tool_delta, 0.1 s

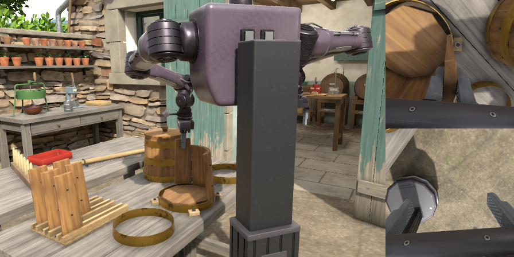R 462 272 1474, -1 100 0, 96 1 27, 110. L -49 362 1451, -6 99 8, -13 -9 99, 16. Base. Camera 594, 0 19 98, 100 1 0

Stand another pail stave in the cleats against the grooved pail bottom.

R500501500 L500500500500500499484 B500500500
